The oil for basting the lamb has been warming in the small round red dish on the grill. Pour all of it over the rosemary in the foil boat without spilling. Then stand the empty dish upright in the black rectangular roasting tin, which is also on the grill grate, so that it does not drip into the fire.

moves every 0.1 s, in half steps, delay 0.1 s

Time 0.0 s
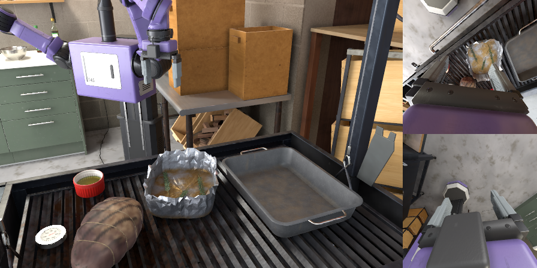C525 R268563545500600500409500542094e286530624 L470570495500600500591500458094e437504572

hold
L500502500501500498500
L498508499502504494500
L498518496507512486500e494504491
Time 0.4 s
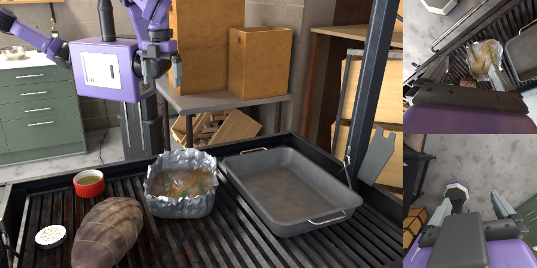C525 R268563545500600500409500542094e286530624 L470570495500600500591500458094e437504572

L498532492511522476500e493506485
L496546485514534466500e490508479
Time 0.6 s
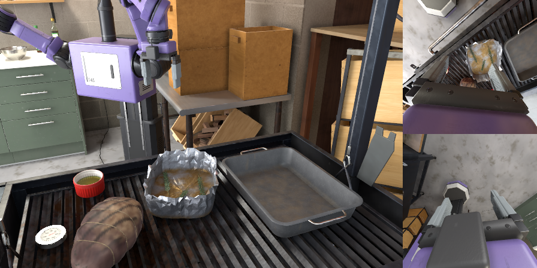C525 R268563545500600500409500542094e286530624 L470571495504600501590497456094e436504571

L493556478516546455500e482512473
L487562469518558449500e476514469
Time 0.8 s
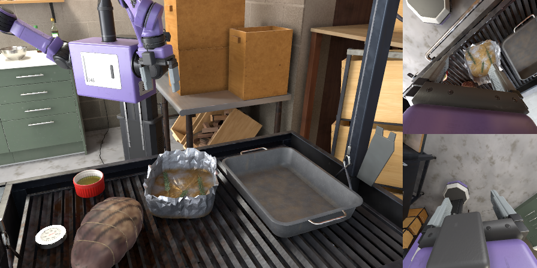C525 R268563545500600500409500542094e286530624 L470575494513599505585492448094e436505569

L478564458519570445500e473518465
L464568446520580443500e471522461
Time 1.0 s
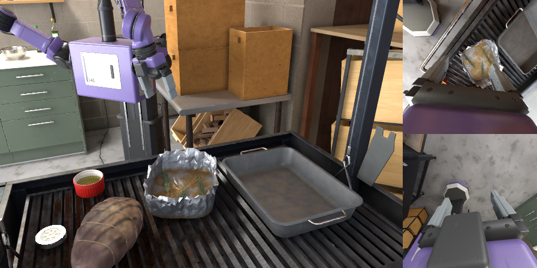C525 R268563545500600500409500542094e286530624 L469580491529595507573483434094e434506567

L445572435519592445500e470526462
L421576428518602449500e468526461
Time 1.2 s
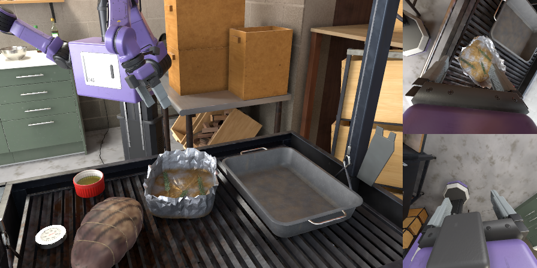C525 R268563545500600500409500542094e286530624 L466586487546589504552477418094e432508563

L395580427518610456500e469528464
L369586433518612464500e469528467
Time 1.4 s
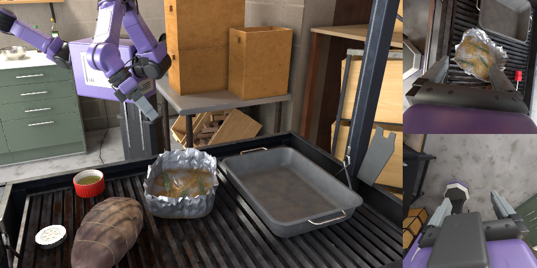C525 R268563545500600500409500542094e286530624 L463591483557582497530476408094e429510559

L349590447518612471500e473530469
L338592463518606478500e475528473
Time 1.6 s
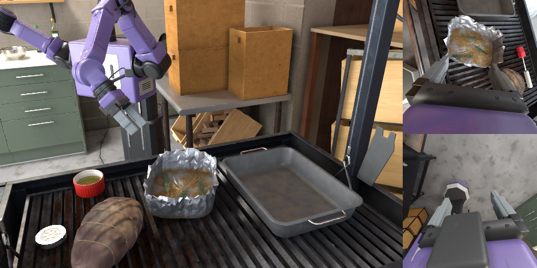C525 R268563545500600500409500542094e286530624 L450600475564573477486482403094e426513556

L336588481515600486500e480524476
L346580498513588492500e482522480
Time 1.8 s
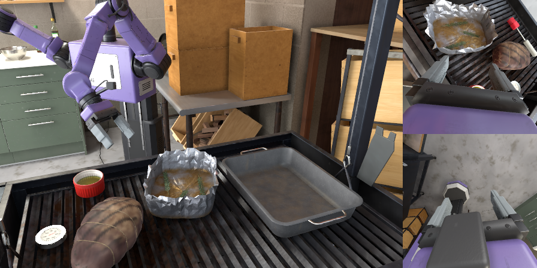C525 R268563545500600500409500542094e286530624 L436608471559570461454490412094e424516553

L364566510512574496500e486516485
L391552517511558498500e489514488
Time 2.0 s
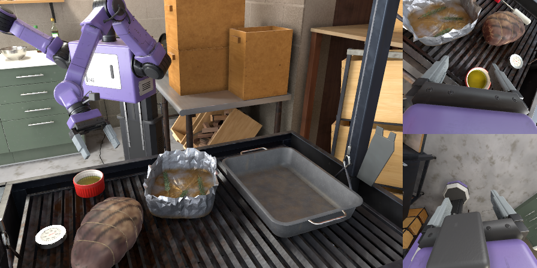C525 R268563545500600500409500542094e286530624 L422615470549570448431496428094e422518551

L425534516508540498500e493508493
L459520510504522501500
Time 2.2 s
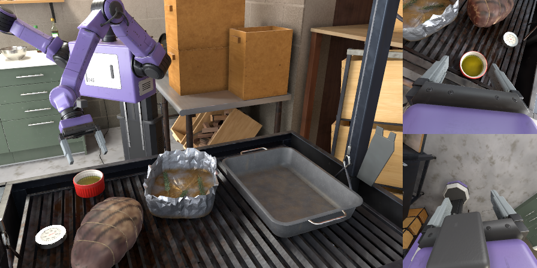C525 R268563545500600500409500542094e286530624 L411621471539572443418499443094e421519550

hold
hold
